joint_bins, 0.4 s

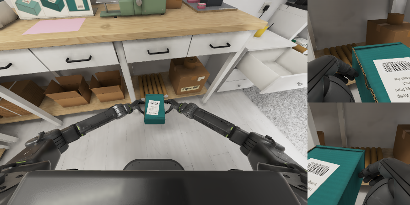R joints 30 41 -61 94 33 -25 72, 519 -83 464, 3 67 -75, 100 -4 0, 77, tips 12 -4 104, 18 85 105, 3 86 105, -10 86 102, -23 84 88. L joints 33 41 -66 95 24 -26 85, 517 70 463, 4 -67 -75, -100 -6 0, 77, tips 7 5 104, 15 -84 106, 3 -85 105, -11 -86 102, -23 -85 87. Torso joints 416. Base. Head 0 54. Camera 125 0 1076, 58 0 -81, 0 -100 0

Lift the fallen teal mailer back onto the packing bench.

128 129 128 129 128 128 128 233 128 128 128 128 129 128 128 128 128 128 128 128 128 128 128 128 128 127 128 128 128 129 246 128 128 128 128 128 128 128 128 128 128 128 128 128 128 128 157 128 128 128 128 128
